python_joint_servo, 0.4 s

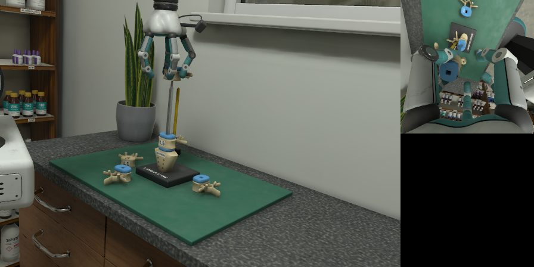R joints -21 4 104 0 69 -138, 503 172 304, 6 1 -100, -94 35 -5, 68, tips 0 -48 147, 38 -12 145, 23 32 146, -23 32 145, -47 -10 147. Torso joints 728. Base. Camera 87 -687 391, 52 82 -24, 85 -51 10
arm.servo_j([-0.371, 0.068, 1.820, -0.007, 1.196, -2.410])
arm.gripper.move(0.068)
arm.move_thumb(0.000, -0.048, 0.147)
arm.move_index(0.038, -0.012, 0.145)
arm.move_middle(0.023, 0.032, 0.146)
arm.move_ring(-0.023, 0.032, 0.145)
arm.move_little(-0.047, -0.010, 0.147)
torso.move(0.728)
base.move(0.000, 0.000, 0.000)

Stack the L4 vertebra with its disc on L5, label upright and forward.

arm.servo_j([-0.371, 0.073, 1.832, -0.007, 1.178, -2.409])
arm.gripper.move(0.053)
arm.move_thumb(0.000, -0.042, 0.146)
arm.move_index(0.037, -0.012, 0.145)
arm.move_ring(-0.023, 0.032, 0.146)
arm.move_little(-0.038, -0.014, 0.146)
